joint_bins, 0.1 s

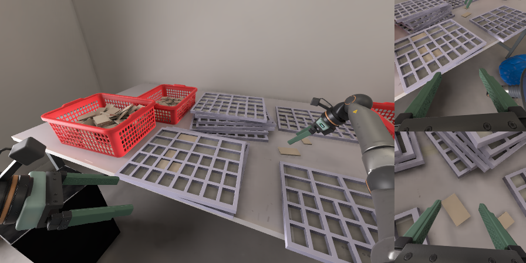R joints 53 66 -9 43 -107 90 -55, 478 -650 825, 52 18 -83, 32 -95 -1, 80. L joints 68 49 -50 127 -86 63 -1, 382 29 929, 20 -78 -60, -97 -26 2, 80. Torso joints 172. Camera 122 -36 1214, 78 -34 -53, -40 -92 0

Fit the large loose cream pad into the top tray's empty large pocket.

121 128 130 130 131 126 127 255 128 128 128 128 128 128 128 255 128
